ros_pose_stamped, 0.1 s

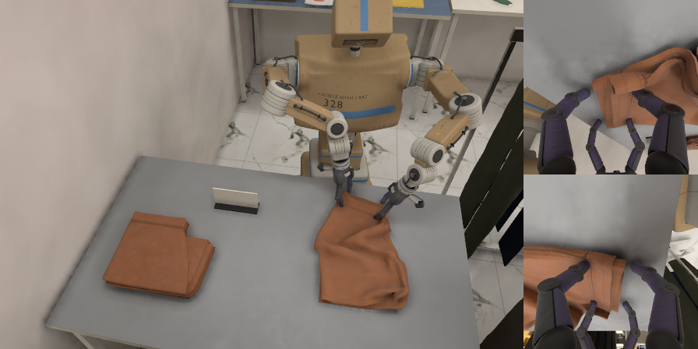R 409 -25 18, 13 19 -97, -90 42 -4, 62, tips 0 -40 146, 0 39 146. L 461 93 17, -13 -36 -92, 90 -43 4, 62, tips 0 40 146, 0 -39 146. Base. Camera 1352 -233 1177, -67 -6 -74, -5 100 -4
right_pose: {position: {x: 0.4085, y: -0.0246, z: 0.0175}, orientation: {x: -0.534, y: 0.837, z: 0.044, w: 0.109}}
right_gripper: {position: 0.0617}
right_thumb: {thumb_x: 0.0000, thumb_y: -0.0397, thumb_z: 0.1462}
right_index: {index_x: 0.0000, index_y: 0.0385, index_z: 0.1461}
left_pose: {position: {x: 0.4606, y: 0.0927, z: 0.0171}, orientation: {x: 0.831, y: 0.522, z: -0.152, w: 0.120}}
left_gripper: {position: 0.0619}
left_thumb: {thumb_x: 0.0000, thumb_y: 0.0397, thumb_z: 0.1459}
left_index: {index_x: 0.0000, index_y: -0.0388, index_z: 0.1458}
base: {forward: 0.0000, left: 0.0000, turn_left: 0.000}

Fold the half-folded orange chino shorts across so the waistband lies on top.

right_pose: {position: {x: 0.4090, y: -0.0257, z: 0.0143}, orientation: {x: -0.533, y: 0.838, z: 0.053, w: 0.104}}
right_gripper: {position: 0.0621}
right_thumb: {thumb_x: 0.0000, thumb_y: -0.0396, thumb_z: 0.1463}
right_index: {index_x: 0.0000, index_y: 0.0392, index_z: 0.1470}
left_pose: {position: {x: 0.4613, y: 0.0939, z: 0.0127}, orientation: {x: 0.830, y: 0.525, z: -0.156, w: 0.107}}
left_thumb: {thumb_x: 0.0000, thumb_y: 0.0389, thumb_z: 0.1468}
left_index: {index_x: 0.0000, index_y: -0.0398, index_z: 0.1469}
base: {forward: 0.0000, left: 0.0001, turn_left: 0.000}
